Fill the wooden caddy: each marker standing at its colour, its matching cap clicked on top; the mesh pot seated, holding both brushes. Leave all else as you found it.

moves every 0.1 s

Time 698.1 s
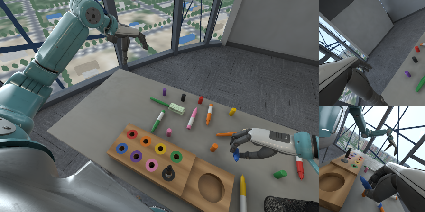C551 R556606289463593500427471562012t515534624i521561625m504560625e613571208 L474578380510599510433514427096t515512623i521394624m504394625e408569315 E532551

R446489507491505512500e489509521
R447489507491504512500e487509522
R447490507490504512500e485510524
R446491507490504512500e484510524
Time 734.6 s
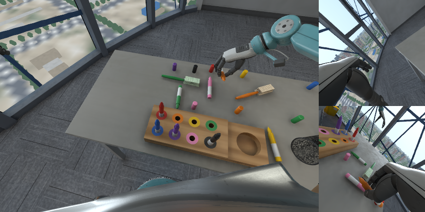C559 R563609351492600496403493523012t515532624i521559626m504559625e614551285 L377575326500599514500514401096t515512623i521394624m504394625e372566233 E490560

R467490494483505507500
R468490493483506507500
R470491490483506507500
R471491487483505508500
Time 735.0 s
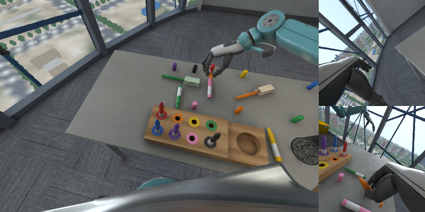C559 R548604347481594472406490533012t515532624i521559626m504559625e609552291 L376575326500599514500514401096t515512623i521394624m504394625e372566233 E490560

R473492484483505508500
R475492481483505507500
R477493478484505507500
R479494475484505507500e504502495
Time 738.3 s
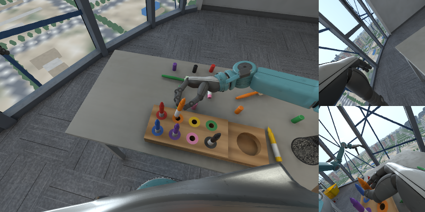C559 R516596306441527424422503562012t515532624i521558625m504559625e612565279 L377574326500599514500514401096t515512623i521394624m504394625e372566233 E490560

hold
hold
R499502500499500494500
R499504500498500489500
R500504501499500492500
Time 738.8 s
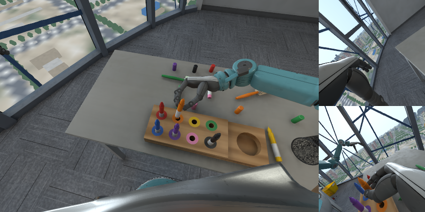C559 R516597306443530424422510562012t515532624i521558625m504559625e613564280 L377574326500599514500514401096t515512623i521394624m504394625e372566233 E490560

R500505500500500497500
R500507500
R500508500
R500506500
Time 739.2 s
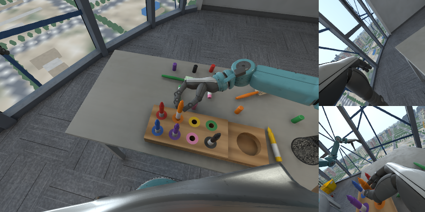C559 R516600306444532424422512562012t515532624i521558625m504559625e612564281 L377574326500599514500514401096t515512623i521394624m504394625e372566233 E490560

R500502500t499510497m500497499
hold
hold
R500507500
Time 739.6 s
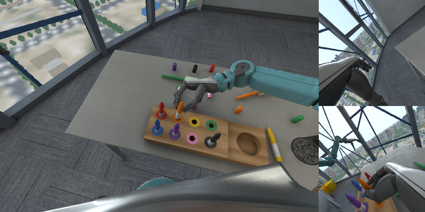C559 R516600306444532424422512562012t514532624i521558625m504559625e612564281 L377574326500599514500514401096t515512623i521394624m504394625e372566233 E490560

R500514500
R500516500
R500513500t500507498i499494498m500498499
R500508500t500502499i500498499m500499499
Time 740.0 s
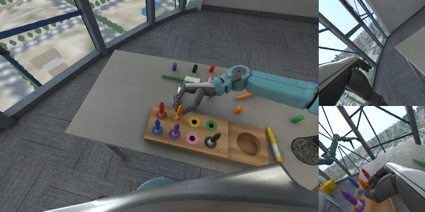C559 R516606306444532423422512562012t514532624i521558625m504559625e610567280 L377574326500599514500514401096t515512623i521394624m504394625e372566233 E490560

R500504500t500499500i500501500m500501500
Rt500499500i500502500m500502500
Rt500499500i500502500m500502500
Rt500498500i500502500m500503500
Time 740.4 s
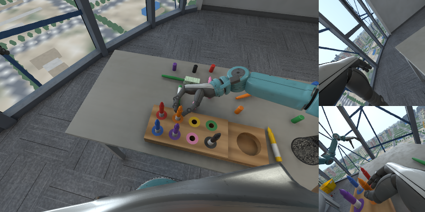C559 R516607306444532424422512562016t514530624i521560625m504561625e610568280 L377574326500599514500514401096t515512623i521394624m504394625e372566233 E490560

Rt500495500i500507500m500507500
Rt501494500i500509500m500508500
hold
hold
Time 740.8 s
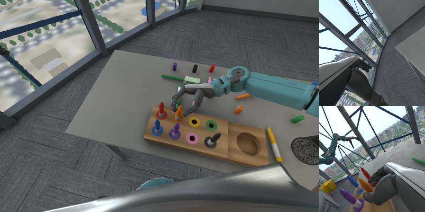C559 R516607306444532424422512562029t515525624i521569625m504569625e610568280 L377574326500599514500514401096t515512623i521394624m504394625e372566233 E490560

hold
hold
hold
hold
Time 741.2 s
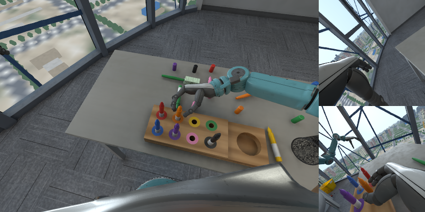C559 R516607306444532424422512562031t515524624i521570625m504570625e610568280 L377574326500599514500514401096t515512623i521394624m504394625e372566233 E490560

hold
hold
R504491506499502498500t500501500i500498500m500499500
R508483512498505495500t500503500
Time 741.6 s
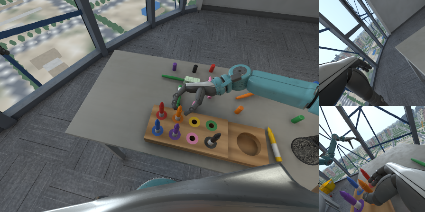C559 R517605308443532424424514563030t515524624i521569625m504569625e611567280 L377574326500599514500514401096t515512623i521394624m504394625e372566233 E490560

R509486515497510492500t500501500i500499500m500499500
R508495514496513490500t500502500i500499500
R508499515496514489500t500506499i500496499m500498499
R508501515496514488500t500500501i500499500m500499500e509480499
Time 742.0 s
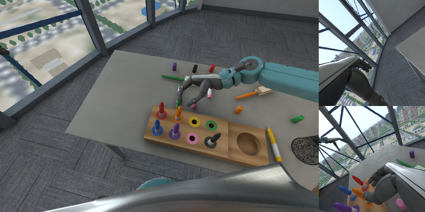C559 R521603315435538434440528575024t515529624i521566625m504568625e615560279 L377574326500599514500514401096t515512623i521394624m504394625e372566233 E490560

R507501515495515488500i500501500
R507501514495515488500t500497501m500501501
R507502514496515488500
R507502514496515488500
